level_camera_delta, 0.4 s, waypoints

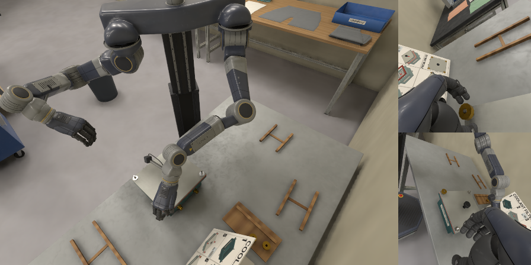R -469 595 498, -1 100 0, 100 1 -4, 40, tips 15 19 124, 21 74 126, 4 74 125, -13 75 122, -28 76 109. L -174 792 298, 0 100 0, 39 0 92, 43, tips 15 -18 124, 24 -76 125, 6 -76 125, -10 -40 66, -22 -39 60. Base. Camera 916, -4 76 65, 100 5 0

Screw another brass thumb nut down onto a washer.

R500500500500499500501t500500500i500499500m500500500r500500500l500500500 L502500498500500500498t500498500i500502500m500502500r500500499l500500501 B500500500
